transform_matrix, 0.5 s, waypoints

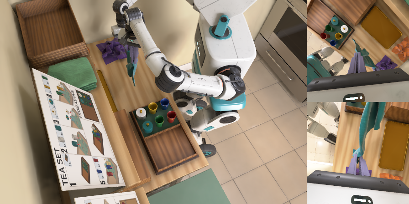R 489 -153 170, -8 25 -97, 94 35 1, 9. L 454 17 298, 2 5 -100, 93 -37 0, 2. Base. Camera 435 778 1230, -5 -49 -87, -100 6 3
right matrix: -0.344 0.935 -0.082 0.489 0.902 0.354 0.248 -0.153 0.261 0.011 -0.965 0.170; gripper: 0.009
left matrix: 0.370 0.929 0.019 0.454 0.928 -0.370 0.046 0.017 0.050 0.001 -0.999 0.298; gripper: 0.002
base: 0.000 0.000 0.000

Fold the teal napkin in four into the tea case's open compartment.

right matrix: -0.343 0.939 -0.032 0.464 0.935 0.345 0.089 -0.169 0.094 0.001 -0.996 0.178; gripper: 0.005
left matrix: 0.102 0.995 -0.003 0.414 0.995 -0.102 0.023 0.023 0.023 -0.006 -1.000 0.263; gripper: 0.000
